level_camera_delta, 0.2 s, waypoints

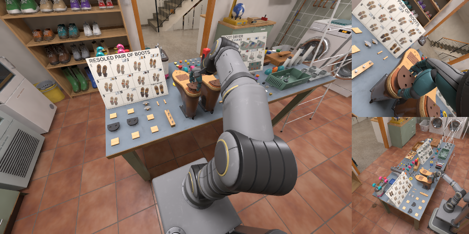R 91 329 474, -1 100 2, -37 -2 93, 48, tips 13 9 105, 18 69 105, 3 70 105. Base. Head -22 50. Camera 552, 0 77 64, 100 0 0

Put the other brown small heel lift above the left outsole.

R500504499500499499486t502528494i500481497m500488498 B500500500 E500500
